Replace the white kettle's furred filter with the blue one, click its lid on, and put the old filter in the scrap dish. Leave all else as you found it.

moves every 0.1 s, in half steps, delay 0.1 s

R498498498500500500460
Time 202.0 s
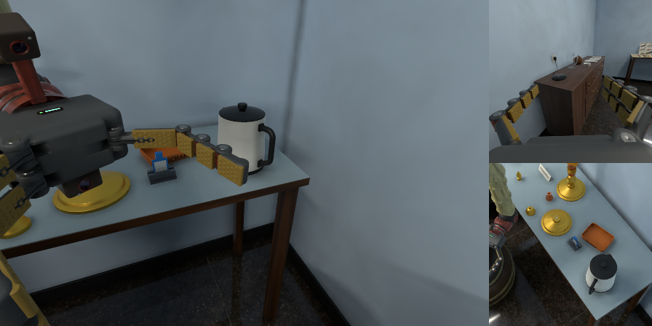C530 R493525277579507440439501421132e429418303

R500498514500496502460
R499500536501490504460
R500500567501484508500
R499502593501476510500
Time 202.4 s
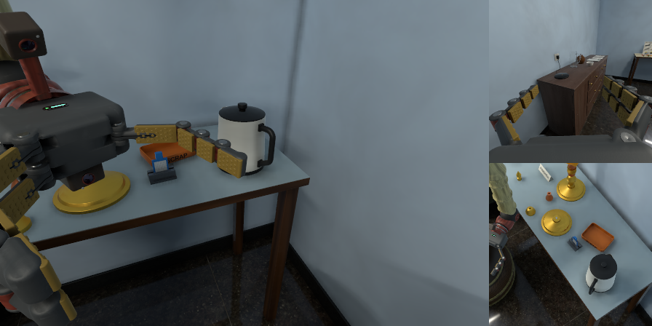C530 R493526284583509444444500417129e426417305

R500504609500472512460
R500506615502470514460
R502506615502470514460
R502506615502470514460
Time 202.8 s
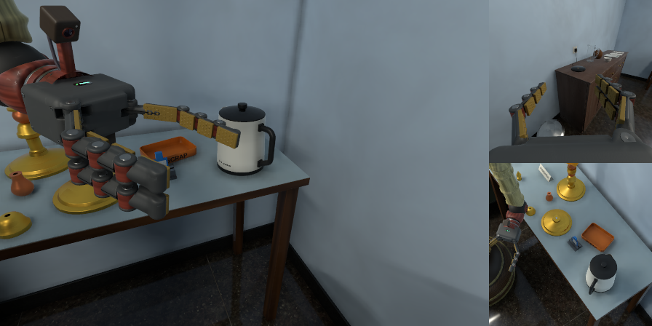C530 R493527304590516459459496409101e421415307

R502506615502470514460
R501504617502470514462
R502504615500468516500
R502506615500468516500
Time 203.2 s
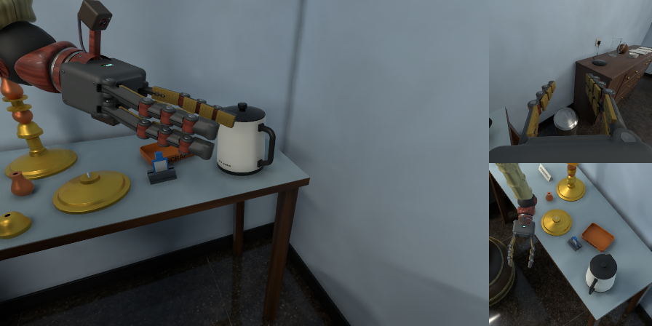C530 R493529328594525477478494403064e416413309

R502506615502470514500
R502506615502470514500
R501506617502468514500
R499504617502468516500
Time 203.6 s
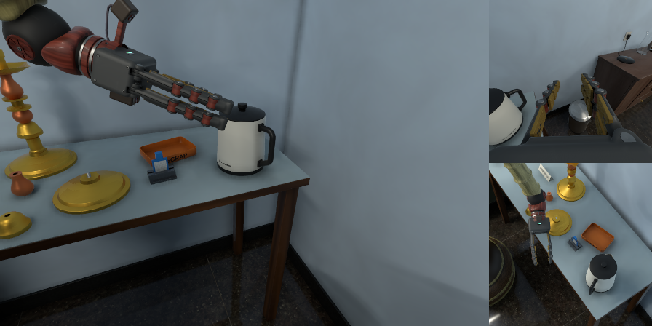C530 R493530352594534497499492400049e413412310

R500506615502468516500
R502504615502468516500
R502506615502468514500
R501504617502470514500
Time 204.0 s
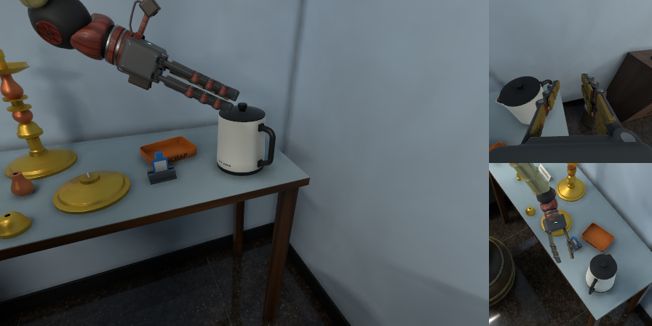C530 R493532378588545518523494403049e414413312

R500506615502470514500
R500506611502470516500
R500504601502472514500
R502500585502476512500
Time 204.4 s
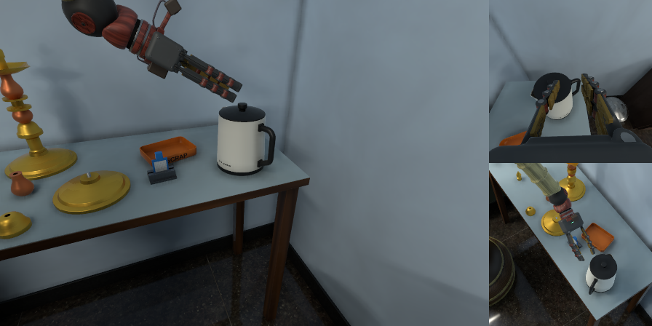C530 R492534401578553534542497409049e416415315

R501500563501480508500
R502498541501486506500
R501500520501492504500
hold
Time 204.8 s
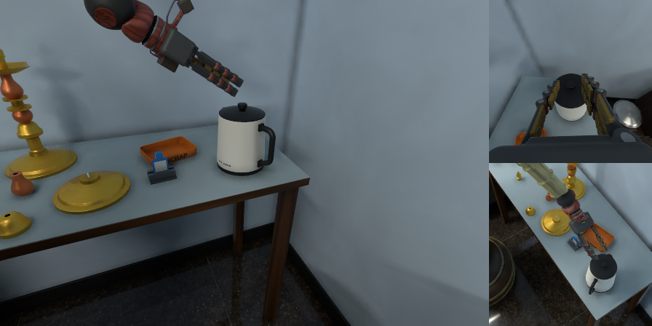C530 R492534411572556541550499414049e418417316

R502498500
hold
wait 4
R501494494
R501492494
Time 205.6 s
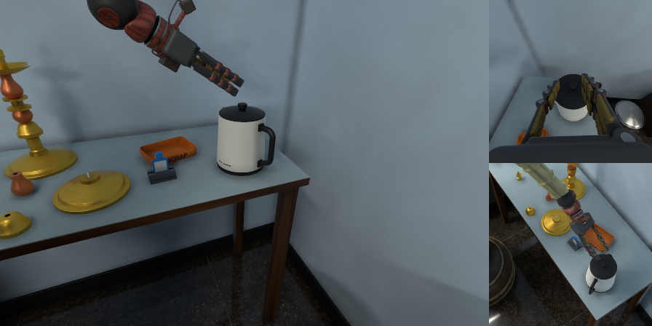C530 R492534412571556542551500414050e418417316

hold
R501496496
hold
hold
R510514499
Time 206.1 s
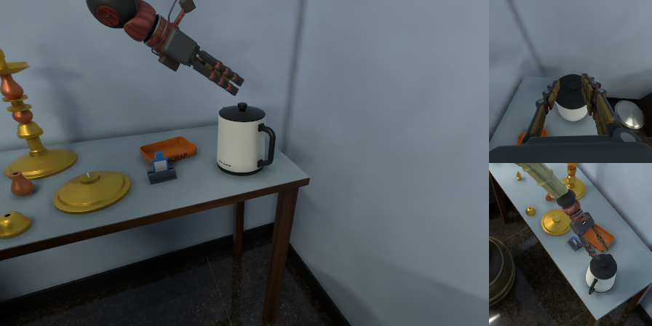C530 R492534412571556542551500414049e418417316

R520530503
R527544506
R529542508500498500500
R523534505
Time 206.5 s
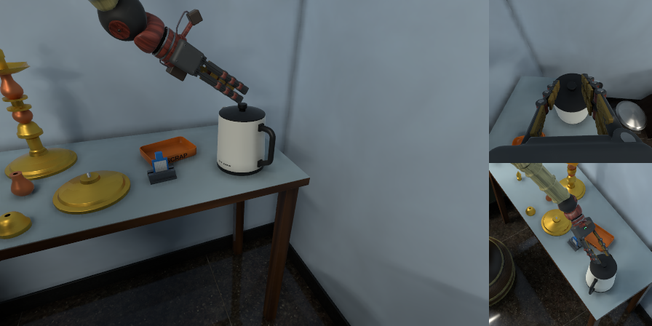C530 R496540413571556542551500414049e421421318

R518524503
R514514504
R510512501
R506506501
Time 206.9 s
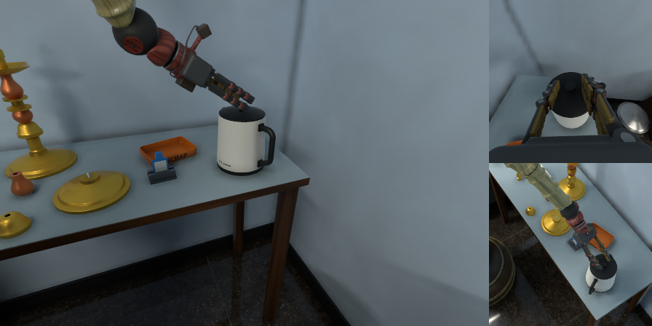C530 R500546415571556543552500414049e424428321

hold
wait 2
R501496496500500500462
hold
hold
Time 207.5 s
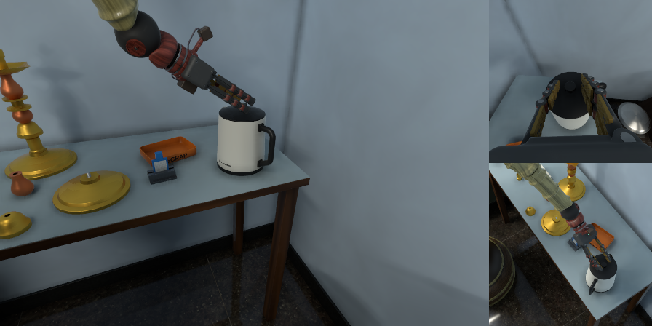C530 R500547415571556543552500414049e424428321

hold
hold
hold
hold
